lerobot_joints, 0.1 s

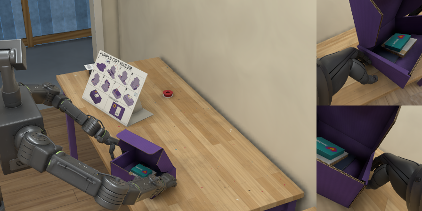R joints 66 52 -101 87 14 -4 81, 585 -186 814, 19 38 -91, 89 33 32, 40, tips 12 14 104, 15 66 105, 3 65 105, -10 66 102, -23 67 92. L joints 55 46 -88 112 20 -50 93, 489 74 820, 2 -38 -92, -100 2 -3, 38, tips 12 -13 104, 17 -62 105, 3 -66 105, -10 -66 102, -23 -68 92. Torso joints 724. Base. Camera -128 -1585 2118, 38 78 -50, 90 -44 0
{"right_j1.pos": 65.8, "right_j2.pos": 51.9, "right_j3.pos": -100.7, "right_j4.pos": 86.6, "right_j5.pos": 14.2, "right_j6.pos": -3.8, "right_j7.pos": 81.4, "right_grip.pos": 49, "right_thumb_x.pos": 12.1, "right_thumb_y.pos": 13.6, "right_thumb_z.pos": 104.4, "right_index_x.pos": 15.2, "right_index_y.pos": 66.1, "right_index_z.pos": 105.0, "right_middle_x.pos": 3.4, "right_middle_y.pos": 65.5, "right_middle_z.pos": 105.1, "right_ring_x.pos": -10.1, "right_ring_y.pos": 65.6, "right_ring_z.pos": 101.7, "right_little_x.pos": -23.1, "right_little_y.pos": 67.5, "right_little_z.pos": 92.2, "left_j1.pos": 55.2, "left_j2.pos": 45.7, "left_j3.pos": -88.1, "left_j4.pos": 112.2, "left_j5.pos": 20.3, "left_j6.pos": -49.7, "left_j7.pos": 93.4, "left_grip.pos": 48, "left_thumb_x.pos": 12.3, "left_thumb_y.pos": -12.8, "left_thumb_z.pos": 104.2, "left_index_x.pos": 16.6, "left_index_y.pos": -61.9, "left_index_z.pos": 105.2, "left_middle_x.pos": 3.2, "left_middle_y.pos": -65.7, "left_middle_z.pos": 105.4, "left_ring_x.pos": -10.3, "left_ring_y.pos": -66.4, "left_ring_z.pos": 102.3, "left_little_x.pos": -23.1, "left_little_y.pos": -67.9, "left_little_z.pos": 91.6, "t1.pos": 724.2, "forward.pos": 0.0, "left.pos": 0.0, "turn_left.pos": 0.0}

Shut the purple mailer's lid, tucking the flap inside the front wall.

{"right_j1.pos": 55.6, "right_j2.pos": 52.7, "right_j3.pos": -88.6, "right_j4.pos": 95.7, "right_j5.pos": 9.1, "right_j6.pos": -18.2, "right_j7.pos": 83.7, "right_grip.pos": 50, "right_thumb_x.pos": 12.4, "right_thumb_y.pos": 12.6, "right_thumb_z.pos": 104.5, "right_index_x.pos": 20.2, "right_index_y.pos": 65.1, "right_index_z.pos": 106.0, "right_middle_x.pos": 3.4, "right_middle_y.pos": 65.6, "right_middle_z.pos": 105.1, "right_ring_x.pos": -10.1, "right_ring_y.pos": 64.9, "right_ring_z.pos": 101.6, "right_little_x.pos": -23.0, "right_little_y.pos": 66.7, "right_little_z.pos": 92.1, "left_j1.pos": 59.5, "left_j2.pos": 49.2, "left_j3.pos": -91.2, "left_j4.pos": 106.6, "left_j5.pos": 28.7, "left_j6.pos": -36.2, "left_j7.pos": 82.2, "left_grip.pos": 53, "left_thumb_x.pos": 12.6, "left_thumb_y.pos": -12.6, "left_thumb_z.pos": 104.1, "left_index_x.pos": 19.6, "left_index_y.pos": -70.9, "left_index_z.pos": 105.2, "left_middle_x.pos": 3.2, "left_middle_y.pos": -65.5, "left_middle_z.pos": 105.1, "left_ring_x.pos": -10.3, "left_ring_y.pos": -66.7, "left_ring_z.pos": 102.3, "left_little_x.pos": -23.1, "left_little_y.pos": -68.3, "left_little_z.pos": 91.6, "t1.pos": 723.9, "forward.pos": 0.1, "left.pos": 0.0, "turn_left.pos": 0.0}
